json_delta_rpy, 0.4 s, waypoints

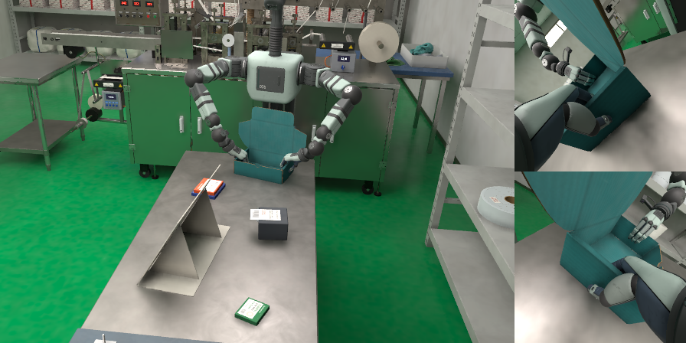R 375 -65 820, -33 -2 -94, 2 100 -2, 3, tips 17 33 102, 18 49 104, 4 48 103, -10 48 100. L 408 175 840, -11 -21 -97, 14 97 -22, 3, tips 13 -32 103, 17 -48 105, 3 -48 104, -10 -49 101. Base. Camera 2410 544 1814, -87 -23 -44, -27 96 3

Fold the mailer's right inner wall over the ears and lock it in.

{"right": {"position": {"x": -2.1, "y": -4.3, "z": -11.5}, "rotation": {"roll": -0.8, "pitch": 0.1, "yaw": -0.2}, "grip": 0.01, "thumb": {"thumb_x": 0.4, "thumb_y": 27.4, "thumb_z": -15.6}, "index": {"index_x": -1.5, "index_y": -17.2, "index_z": -7.7}, "middle": {"middle_x": 0.1, "middle_y": -5.7, "middle_z": -2.2}, "ring": {"ring_x": 0.0, "ring_y": -0.4, "ring_z": -0.1}}, "left": {"position": {"x": -4.3, "y": 0.0, "z": -14.5}, "rotation": {"roll": 7.0, "pitch": 12.1, "yaw": -1.5}, "grip": 0.01, "thumb": {"thumb_x": 3.1, "thumb_y": -24.0, "thumb_z": -12.0}, "index": {"index_x": -0.6, "index_y": 17.0, "index_z": -8.1}, "middle": {"middle_x": 0.7, "middle_y": 5.9, "middle_z": -2.5}, "ring": {"ring_x": 0.3, "ring_y": 3.0, "ring_z": -1.0}}}
